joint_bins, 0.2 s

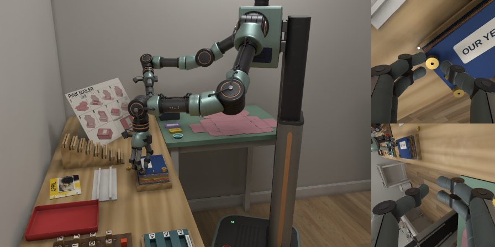R joints 51 -8 39 45 -103 79, 577 15 215, -31 71 -63, 25 -58 -78, 10, tips 0 -14 146, 12 13 146, -12 13 146. L joints 2 49 82 50 -87 70, 420 536 92, 0 -1 -100, -25 -97 1, 20, tips 0 19 145, 12 -18 146, -12 -18 146. Torso joints 824. Base. Camera -32 1619 668, 24 -91 -33, -97 -25 -1

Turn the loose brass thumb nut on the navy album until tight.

128 128 128 128 128 128 20 128 128 128 128 128 128 128 128 128 129 127 127 127 128 215 40 128 128 128 128 128 128 128 128 128 128 128 128 128
